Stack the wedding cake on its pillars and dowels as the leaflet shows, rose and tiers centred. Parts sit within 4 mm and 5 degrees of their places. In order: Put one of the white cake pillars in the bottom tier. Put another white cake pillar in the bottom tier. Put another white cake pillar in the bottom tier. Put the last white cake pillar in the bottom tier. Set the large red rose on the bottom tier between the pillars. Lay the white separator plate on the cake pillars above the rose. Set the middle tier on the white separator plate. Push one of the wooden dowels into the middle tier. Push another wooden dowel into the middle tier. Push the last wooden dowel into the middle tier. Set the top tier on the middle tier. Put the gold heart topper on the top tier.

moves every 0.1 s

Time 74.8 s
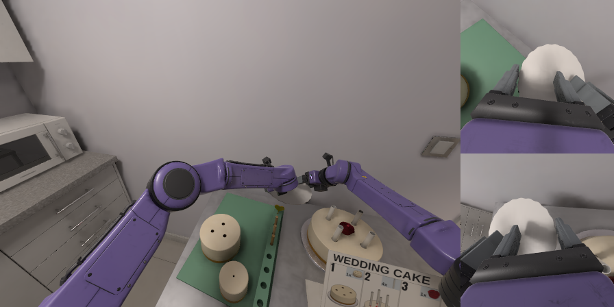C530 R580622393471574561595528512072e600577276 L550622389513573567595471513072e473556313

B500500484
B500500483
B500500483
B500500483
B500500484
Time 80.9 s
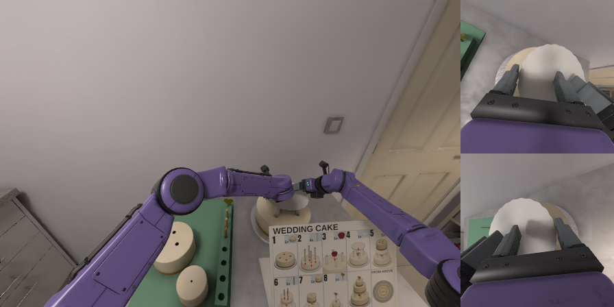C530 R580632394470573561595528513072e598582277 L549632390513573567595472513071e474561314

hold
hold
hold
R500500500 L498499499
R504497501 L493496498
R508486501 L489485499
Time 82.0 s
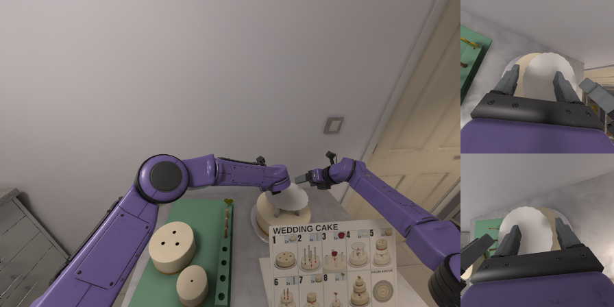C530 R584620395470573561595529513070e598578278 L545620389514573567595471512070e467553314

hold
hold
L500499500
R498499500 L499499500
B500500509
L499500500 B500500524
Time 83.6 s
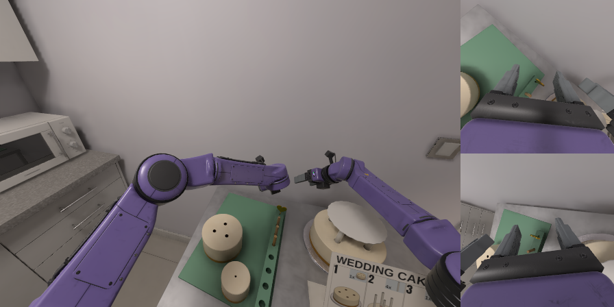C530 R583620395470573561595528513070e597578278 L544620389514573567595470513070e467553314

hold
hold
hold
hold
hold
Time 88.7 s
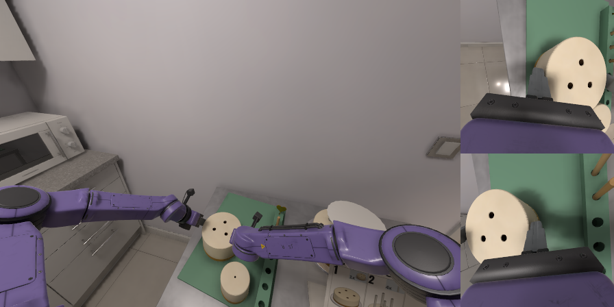C530 R514658349499583556594520471000e576569282 L473657368543583536583479449000e397565301

R509467503502498502500 L519468496501500498500
R516469505502497502500 L525471497
R519473507e520484490 L529474499501499498500
R521475508503497502500e521485489 L530476499e516485507
R521475507503497502500 L530476498501499498500e516485507
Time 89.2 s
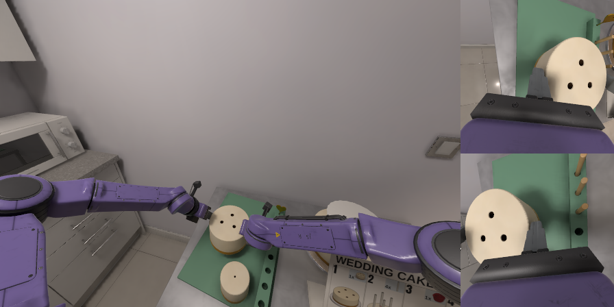C530 R523648352498583556595520474000e583562279 L481648370542583538585480451000e401559303

R520474507503497502500 L530476497e516486507
R521474506502497502500 L530476497501499498500
R520475507502497502500 L530476498500499497500
R521475507502497503500 L531476499500499497500
R521475508503497503500 L531476499
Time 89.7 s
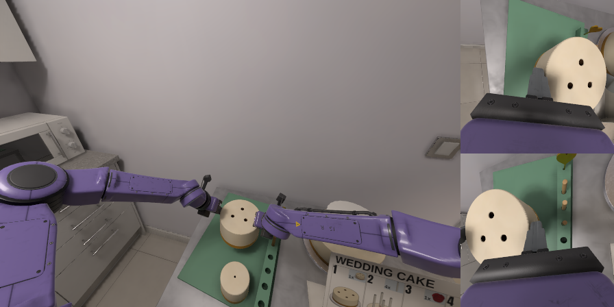C530 R534641355496583555595520477000e592558275 L492641371540583539587479455000e409554306

R521475507503497503500 L531477498501500498500
R521475507503496502500 L531477498501499498500
R521475506 L531477498
R521476506502497502500 L531476498501499497500
R521477507502497502500 L531478498501499497500
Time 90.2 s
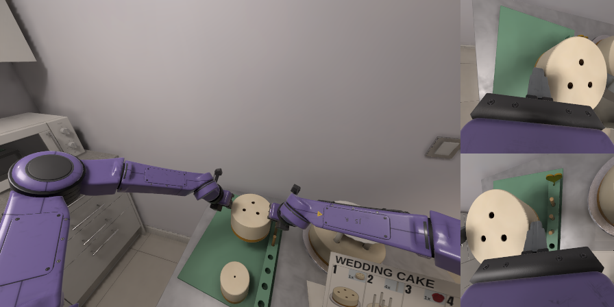C530 R545634357494583555596520481000e600556270 L503634372538583540588479458000e417550309

R521477507502497502500 L532478498
R521477507503497502500 L532478499501500497500
R522477506503497503500 L532478498501500497500
R522477506503496503500 L532478498501499497500
R522477506 L532479498502499498500
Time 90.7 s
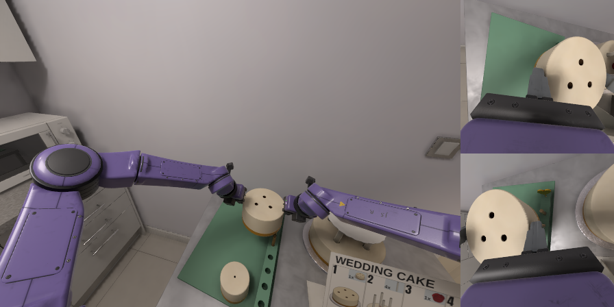C530 R557628360491583555597520485000e607556264 L514627373537583541590479461000e426547311

R522478506502497502500 L533479498502499498500
R522478506502497502500 L533479498
R522478506502497502500 L533480498501500497500
R522478506503497502500 L532479498501499497500
R521478506503497502500 L532479498
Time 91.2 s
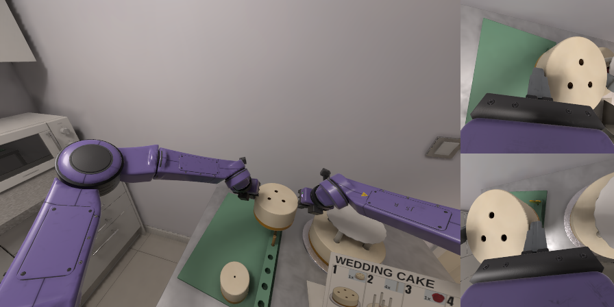C530 R569622363490583555597520488000e612556260 L526622375535583543591480464000e436546312

R522479506503497502500 L532479498501499497500
R522479506502497502500 L532480498
R522479506502497502500 L533480498501499497500
R521479505502497502500 L532480498
R521479505502497502500 L532480498501499497500
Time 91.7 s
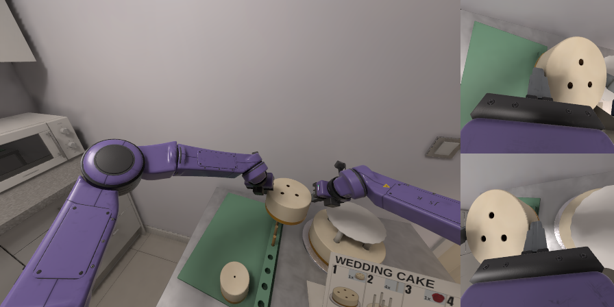C530 R580618366488583554598520491000e615558257 L536617376534583544592480467000e447545313

R522480505502497502500 L533481497
R522480505502497502500 L533481497501499498500
R522481505502497503500 L533482497
R522481505503497503500 L533482498502499498500
R521482505503497502500 L533483497502499497500
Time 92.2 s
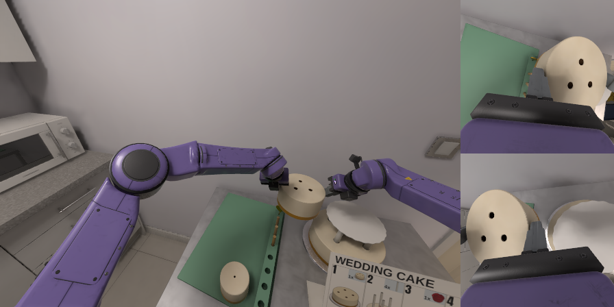C530 R594613369486583554598520495000e616560256 L550612377532583545594480471000e459547312

R521482505502497502500 L533483498
R521482505502497502500 L533483497501500497500
R521482505502497502500 L533484498501499497500
R521483505502497502500 L533484498
R520483504502497502500 L532486497501499497500
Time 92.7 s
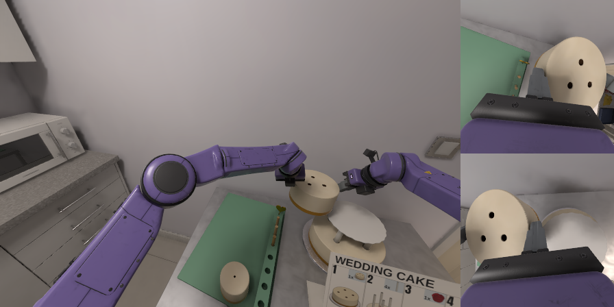C530 R607609371484583553598520498000e616562257 L562608378531583547594480474000e472551310

R518484504502497503500 L531486496
R514485503502497502500 L527488496501500498500
R509487503 L522488496
R502488501502498502500 L515490496
L508491496502501497500
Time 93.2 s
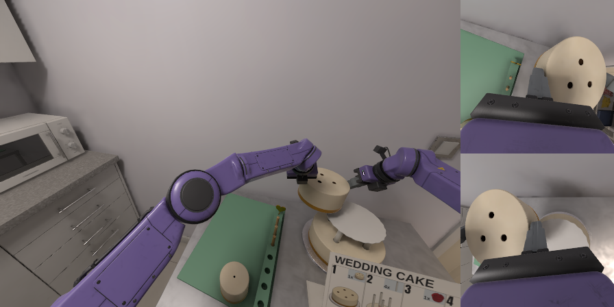C530 R615607373483583553598520501000e614564259 L570607379529583547595480476000e483558306

hold
L503492495
hold
hold
hold
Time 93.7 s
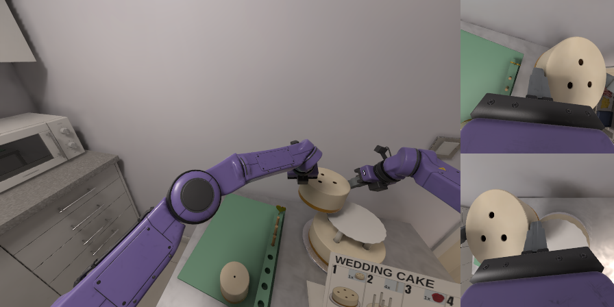C530 R615607373483583554598520501000e615564259 L571607379530583548595480476000e483557306

B500500497
B500500494
B500500491
B500500489
B500500487
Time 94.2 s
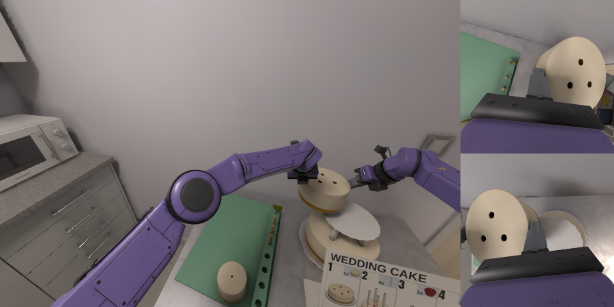C530 R615607373483583554598520501000e615564260 L571606379530583548595480476000e483557306

B500500486
B500500485
B500500483
B500500482
B500500483
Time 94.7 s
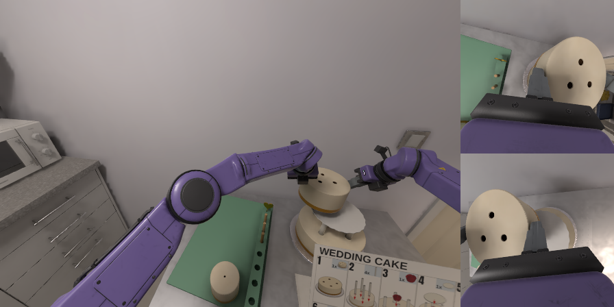C530 R615607373483583554598520501000e615564260 L571607379530583548595480476000e483557306

B500500484
B500500484
B500500485
B500500487
B500500489
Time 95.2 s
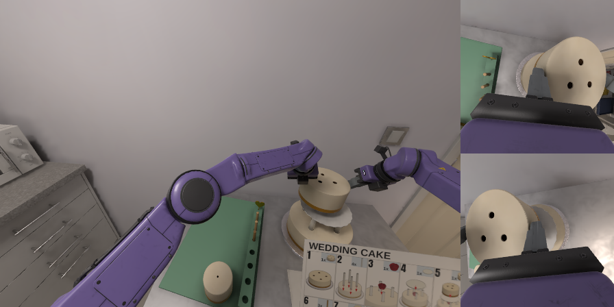C530 R615607373483583554598520501000e615564260 L571607379530583548595480476000e483557306

B500500491
B500500494
B500500497
B500500498
B500500495
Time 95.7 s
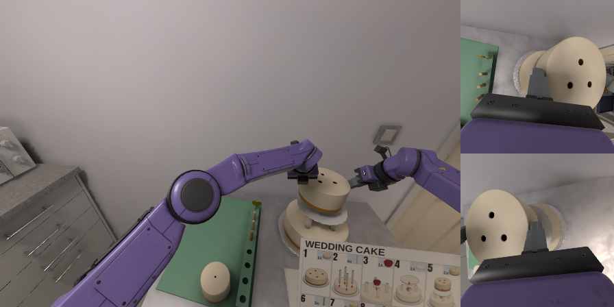C530 R615607373483583554598520501000e615564259 L571607379530583548595480476000e483557306

B500500491
B500500491
hold
hold
hold
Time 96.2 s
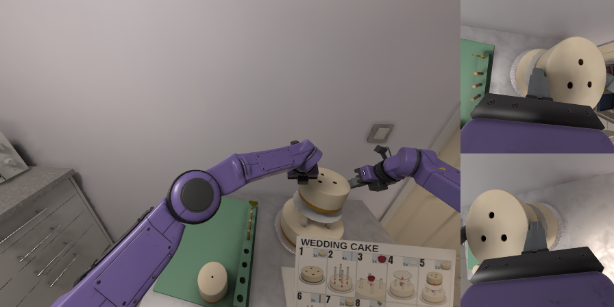C530 R615607373483583554598520501000e614564260 L571607379530583548595480476000e483558306

B500500500
hold
hold
hold
hold
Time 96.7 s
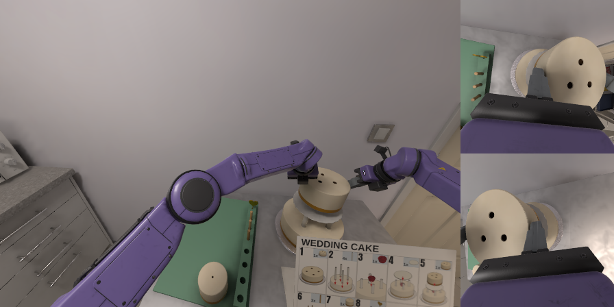C530 R615607373483583554598520501000e615564260 L571607379530583548595480476000e483557306

hold
R488497500 L501499496
R487503500 L500505496
R487507500 L500509496
R488505500 L501507496
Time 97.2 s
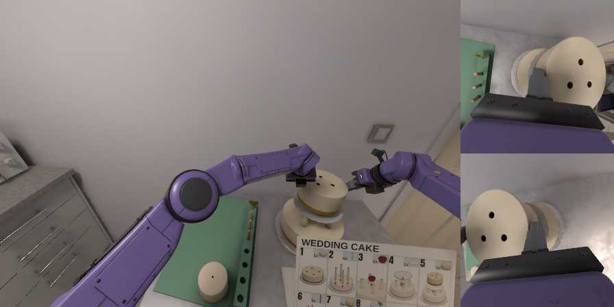C530 R614611374483583554598520501000e615565260 L570610379530583548595480476000e482558307

R489502500501499503500 L502504495500501498500
R490499499 L502500495
L503497495
hold
hold
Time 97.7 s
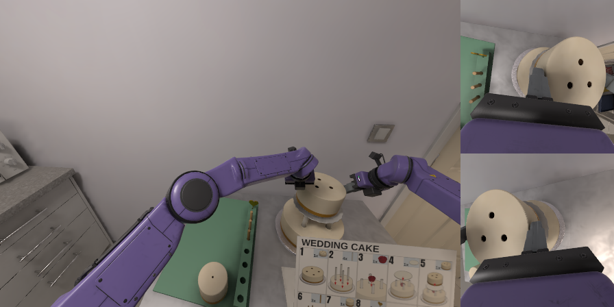C530 R614614374483583553598520501000e615566260 L570613379529583548595480477000e482559308

hold
R492494498 L505496495
R494497497 L506499494501502497500
R494500497 L507501494
R493500498 L506501495
R492499499 L505500496
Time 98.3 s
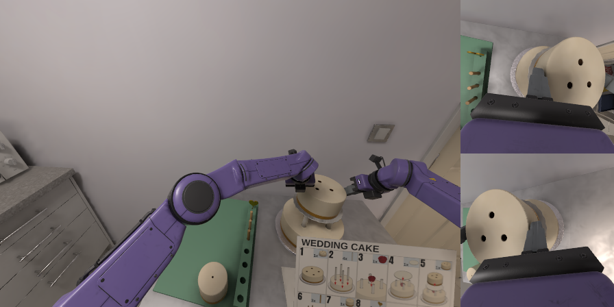C530 R615617373483583553598520501000e616568260 L571616379530583547595479476000e482561308

R492497500 L504500496
R492498500 L503499496
R492499501 L504499496
hold
R493500502
hold
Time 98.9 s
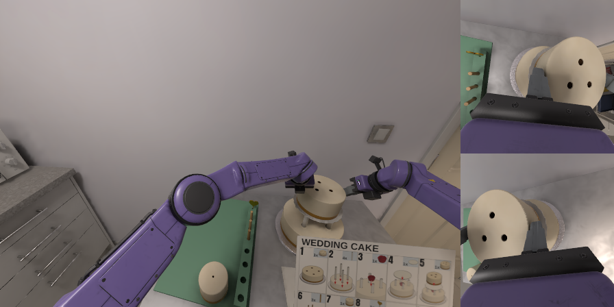C530 R616617374482582554598520501000e616568261 L571617379531582548595479476000e483561309

hold
hold
R499500500 L500499498
R504498500 L495499499
R509493499 L490496499
R512484499 L487491501
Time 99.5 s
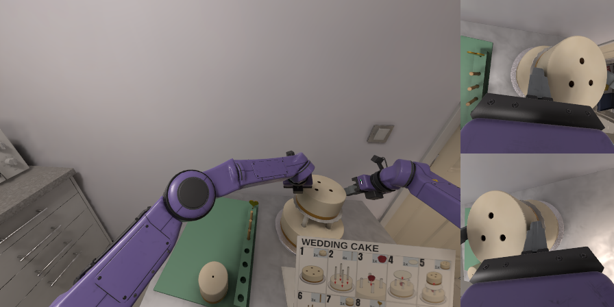C530 R617616374481582554598522502000e616569261 L569616379532582548594478475000e481560310

R512469498 L488478501
R510457498 L489468501
R507455498 L491464501
R504461499 L493470500
R502475500 L496481500
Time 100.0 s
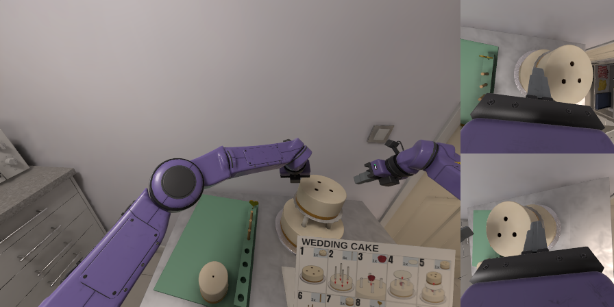C530 R621600374480582554598522502000e614564262 L565604380532582548594478475000e476553310

hold
hold
hold
L500499500
B500500501
